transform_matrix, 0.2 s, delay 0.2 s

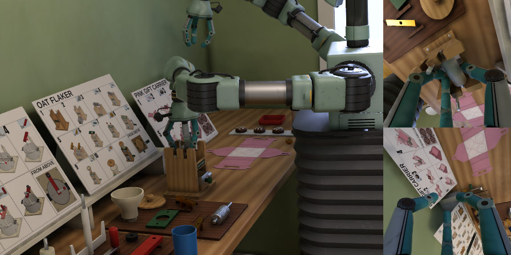R 574 -300 421, 23 -3 -97, -42 90 -13, 42, tips 0 -29 147, 25 15 147, -25 15 147. L 541 42 139, 0 2 -100, 99 -15 0, 26, tips 0 39 147, 10 -8 144, -7 -7 146. Base. Camera 18 1798 670, 27 -93 -25, -96 -25 -9
right matrix: -0.879 -0.417 0.232 0.574 -0.436 0.899 -0.034 -0.300 -0.194 -0.131 -0.972 0.421; gripper: 0.042; thumb: 0.000 -0.029 0.147; index: 0.025 0.015 0.147; middle: -0.025 0.015 0.147
left matrix: 0.152 0.988 -0.002 0.541 0.988 -0.152 0.016 0.042 0.016 -0.005 -1.000 0.139; gripper: 0.026; thumb: 0.000 0.039 0.147; index: 0.010 -0.008 0.144; middle: -0.007 -0.007 0.146
base: 0.000 0.000 0.000

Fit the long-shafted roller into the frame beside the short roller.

right matrix: -0.879 -0.417 0.233 0.574 -0.436 0.899 -0.035 -0.301 -0.195 -0.132 -0.972 0.421
left matrix: 0.153 0.988 0.000 0.541 0.988 -0.153 0.015 0.041 0.015 -0.003 -1.000 0.165; gripper: 0.064; thumb: 0.000 0.044 0.147; index: 0.031 -0.019 0.146; middle: -0.033 -0.019 0.146
